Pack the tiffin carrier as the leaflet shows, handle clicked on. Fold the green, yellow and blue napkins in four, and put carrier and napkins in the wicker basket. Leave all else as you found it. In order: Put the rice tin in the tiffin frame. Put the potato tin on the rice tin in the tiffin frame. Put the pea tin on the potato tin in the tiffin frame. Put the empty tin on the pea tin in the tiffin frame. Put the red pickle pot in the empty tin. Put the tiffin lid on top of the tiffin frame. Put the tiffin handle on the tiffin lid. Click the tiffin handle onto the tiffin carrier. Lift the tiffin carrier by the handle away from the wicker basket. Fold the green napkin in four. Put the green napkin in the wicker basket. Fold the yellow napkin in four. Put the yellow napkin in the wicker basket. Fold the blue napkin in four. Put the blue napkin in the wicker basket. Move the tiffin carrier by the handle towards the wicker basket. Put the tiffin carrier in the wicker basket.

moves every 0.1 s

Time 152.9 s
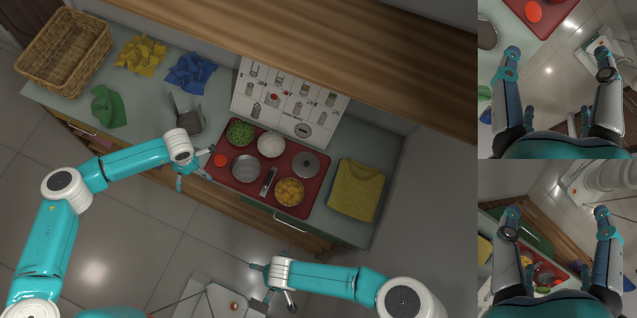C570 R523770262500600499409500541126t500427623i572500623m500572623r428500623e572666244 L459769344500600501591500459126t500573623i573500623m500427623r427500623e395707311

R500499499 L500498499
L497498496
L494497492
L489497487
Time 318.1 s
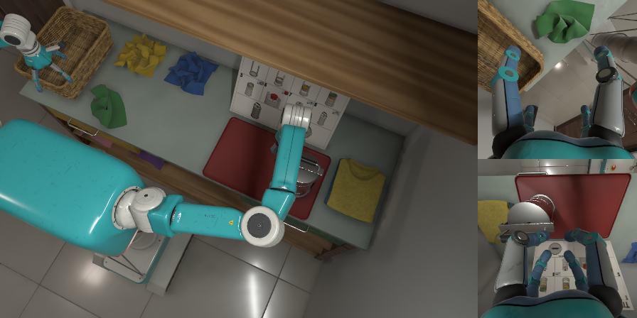C570 R534759358500600500468500595030t500478622i520500621m500522622r480500622e513716289 L339762433500600500591500459126t500573623i573500623m500427623r427500623e270731429

R455499518t500508497i489500496m500489496r512500495
R454500518501499501500t500499501i504500502m500503502r496500502
R455501517501498501500
R455503517
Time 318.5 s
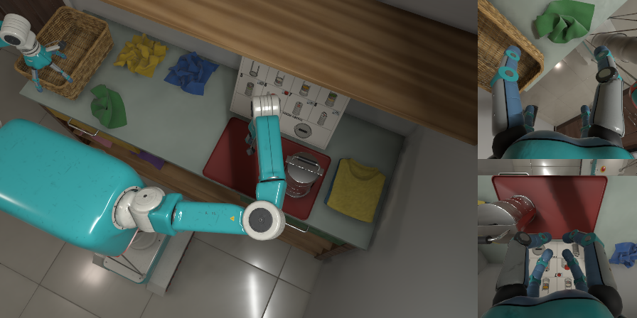C570 R514759366500600500466500594029t500479622i521500622m500521623r480500622e514717293 L339762433500600500591500459126t500573623i573500623m500427623r427500623e270731429

R455505517t500498501
R455507517
R456510516
R457513516
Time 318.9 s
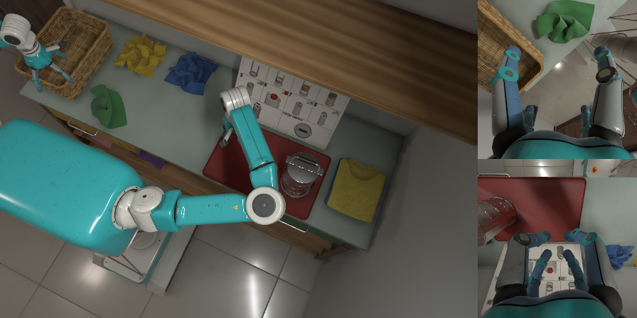C570 R495764373500600500466500594032t500477623i522500623m500523623r478500623e516720303 L339762433500600500591500459126t500573623i573500623m500427623r427500623e270731429

R457515516e501508530
R457516515
R457516515
R457517515
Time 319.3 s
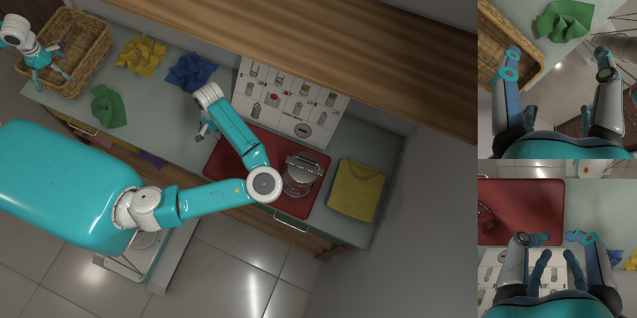C570 R476771381500600500466500594032t500477623i522500623m500523623r478500623e515725318 L339762433500600500591500459126t500573623i573500623m500427623r427500623e269731429

R457517515
R457516515
R457516515
R457516515
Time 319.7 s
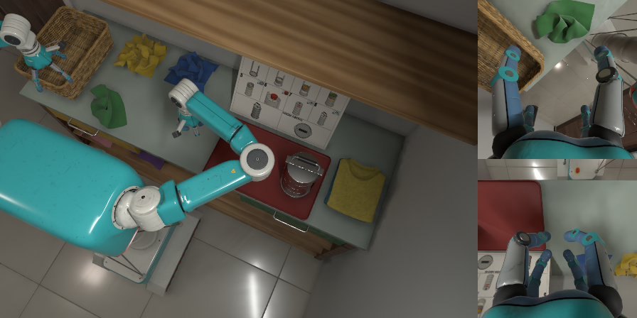C570 R458779388500600500466500594032t500477623i522500623m500523623r478500623e511731336 L339762433500600500591500459126t500573623i573500623m500427623r427500623e269731429

R457517515
R457517515e478512538
R458516515e474510537
R457516515e472511535
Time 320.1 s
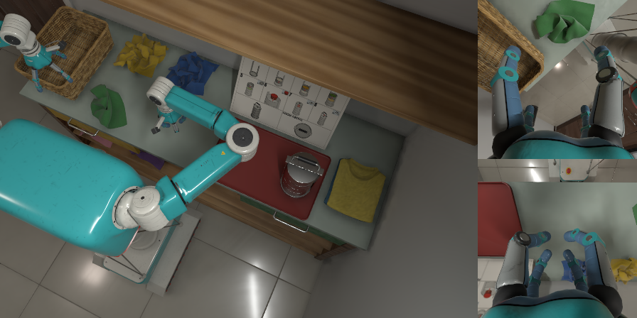C570 R439787395500600500466500594032t500477623i522500623m500523623r478500623e501736353 L339762433500600500591500459126t500573623i573500623m500427623r427500623e270731429

R457516515501499500500
R457518514
R458517515
R458516515
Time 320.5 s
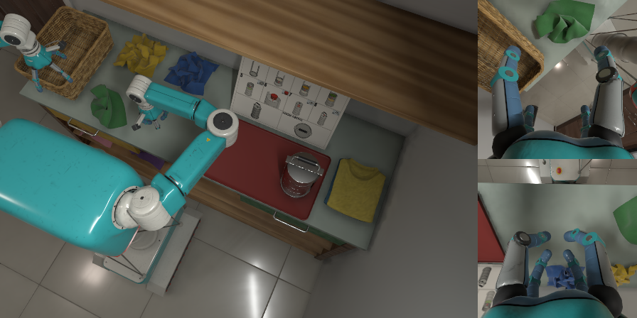C570 R421795402500600500465500594032t500477623i522500623m500523623r478500623e487742367 L339762433500600500591500459126t500573623i573500623m500427623r427500623e269731429

R457516515
R457516515
R458516515
R458517515
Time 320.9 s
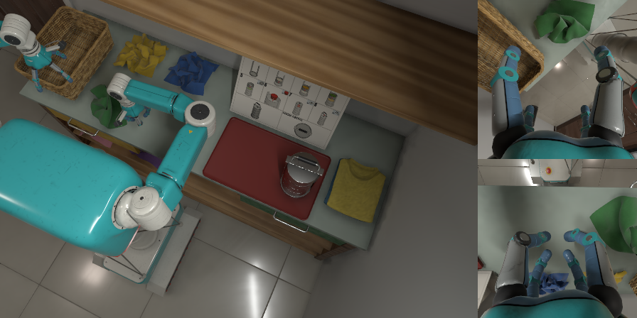C570 R403802409500600499465500594032t500477623i522500623m500523623r478500623e470747377 L339762433500600500591500459126t500573623i573500623m500427623r427500623e269731429

R457517515
R458516515
R464516512
R471517510
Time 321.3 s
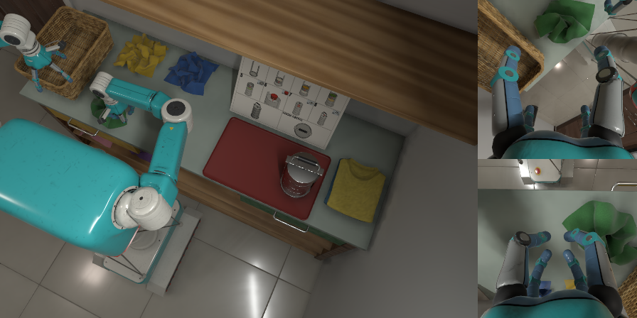C570 R386810415500600499465501594032t500477623i522500623m500523623r478500623e451751382 L338762433500600500591500459126t500573623i573500623m500427623r427500623e269731429

R480518507
R487518505
R492515503
R495511501e493503500
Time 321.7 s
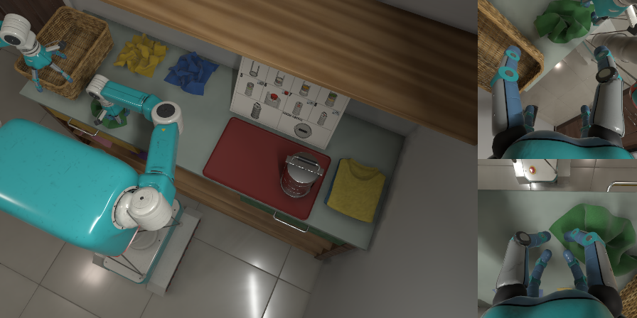C570 R380818418500600500466500594032t500477623i522500623m500523623r478500623e443755381 L339762433500600500591500459126t500573623i573500623m500427623r427500623e269731429

R497506500
hold
hold
hold
R500500499
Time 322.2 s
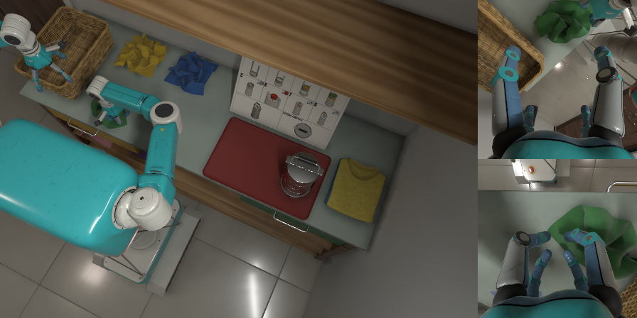C570 R380819418500600500466500594032t500477623i522500623m500523623r478500623e442755382 L339762433500600500591500459126t500573623i573500623m500427623r427500623e269731429

R500503499
R500506498
R500508498
R500508498
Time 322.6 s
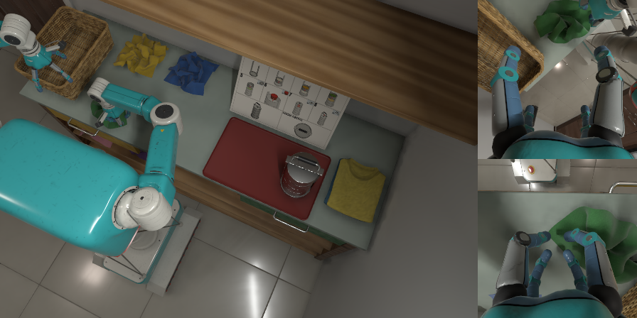C570 R380822417500600500466500594032t500477623i522500623m500523623r478500623e442757381 L339762433500600500591500459126t500573623i573500623m500427623r427500623e269731429

R499508498
R499507498
R500507499
R500505499
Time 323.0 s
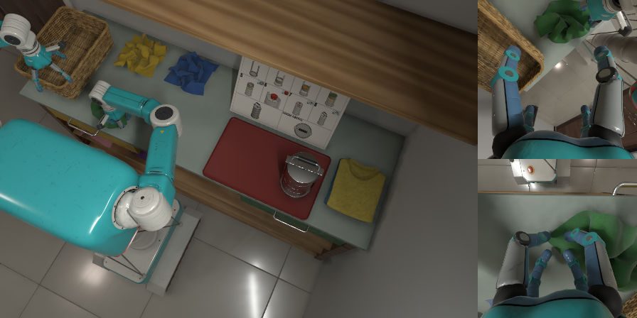C570 R380826417500600500466500594032t500477623i522500623m500523623r478500623e441759381 L339762433500600500591500459126t500573623i573500623m500427623r427500623e269731429

R500504498501499499500
R499502498
R499501499500500500500
hold
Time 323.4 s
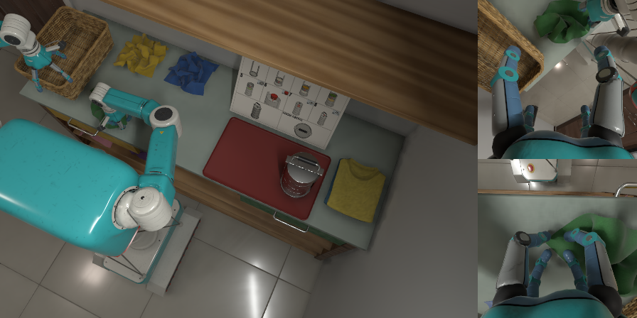C570 R380827417500600500465500594032t500477623i522500623m500523623r478500623e441760380 L339762433500600500591500459126t500573623i573500623m500427623r427500623e269731429

hold
hold
Rt500505500i496500500m500495500r505500500
R500499499
Rt500505500i495500500m500495500r505500500
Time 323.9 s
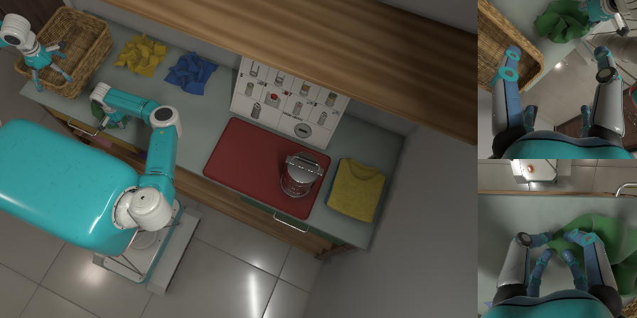C570 R380828417500600500465500594026t500481623i520500623m500520623r480500623e441760380 L339762433500600500591500459126t500573623i573500623m500427623r427500623e269731429

Rt500505500i495500500m500495500r505500500
Rt500505500i495500500m500495500r505500500
Rt500505500i495500500m500495500r505500500
Rt500505500i495500500m500494500r506500500
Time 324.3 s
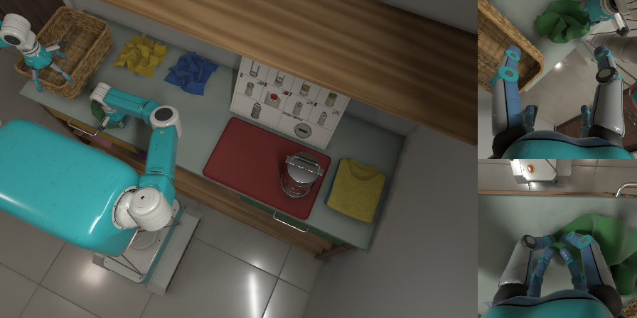C570 R380828417500600500465500594015t500486623i515500623m500515623r486500623e441760380 L339762433500600500591500459126t500573623i573500623m500427623r427500623e269731429

Rt500505500i495500500m500494500r506500500
Rt500505500i495500500m500494500r506500500
Rt500505500i495500500m500494500r506500500
Rt500505500i495500500m500494500r506500500
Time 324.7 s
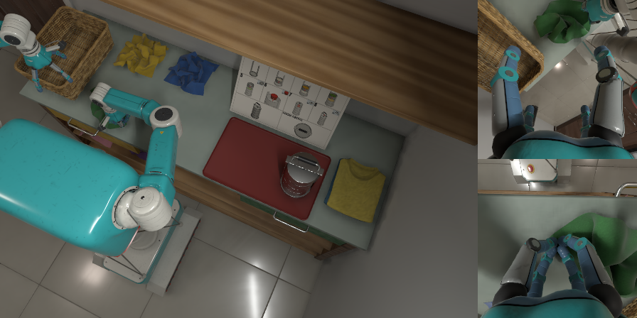C570 R380828417500600500465500594003t500492623i510500623m500509624r491500624e441760380 L339762433500600500591500459126t500573623i573500623m500427623r427500623e269731429

Rt500505500i494500500m500493500r507500501
Rt500506500i494500500m500492501r509500501
Rt500507499i492500501m500491500r510500499
Rt500508498i490500500r509500498
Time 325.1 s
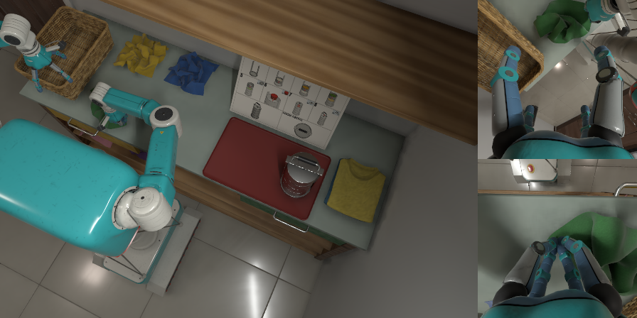C570 R380827417500600500465500594000t500493626i508500626m500507628r493500628e441759380 L339762433500600500591500459126t500573623i573500623m500427623r427500623e269731429

Rt500509495i487500496m500489495r512500495
Rt500516491i479500488m500477488r523500488
Rt500522486i470500480m500467480r533500480
R501501500500499500500t500523485i468500477m500466478r535500477
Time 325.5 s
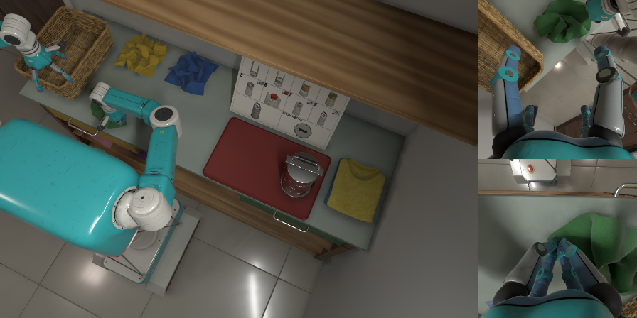C570 R380827417500600500465500594000t500495626i506500627m500506628r494500628e441759380 L339762433500600500591500459126t500573623i573500623m500427623r427500623e269731429

R500499500500495500500t500513490i479500485m500477486r524500486
R500497500500491500500t500495497i501500494m500499495r501500495
R500495500500489499500t500484498i517500497m500517496r484500496
R499493499500489499500t500483499i517500497m500519496r481500496
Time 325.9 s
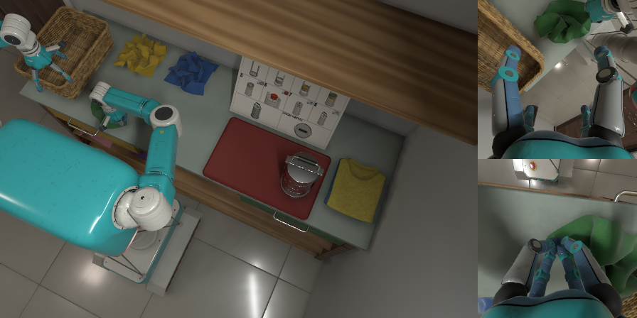C570 R380826417500600500455500589004t500490623i509500624m500508626r492500626e441759381 L339762433500600500591500459126t500573623i573500623m500427623r427500623e269731429

R499493499500489500500t500486500m500516497r484500497
R499494500500489500500
R499496500500489500500m500504500
R498497500500488500500
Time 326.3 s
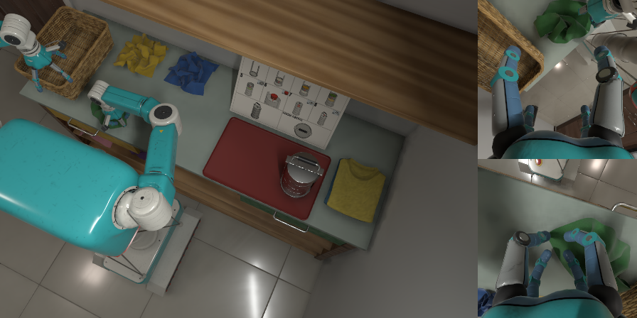C570 R379824417500600500441500580033t500477623i523500623m500523623r477500623e441757381 L339762433500600500591500459126t500573623i573500623m500427623r427500623e270731429

R498497500500488500500
R499498500500489500500
R499499500500489500500
R498499500500489500500
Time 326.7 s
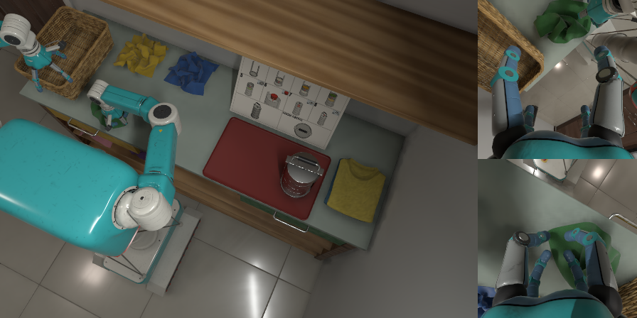C570 R379824417500600500427500569033t500476623i524500623m500523623r476500623e441757381 L339762433500600500591500459126t500573623i573500623m500427623r427500623e269731429

R498499499500489500500
R498499499500489499500
R499498500500488499500
R499498500500489500500
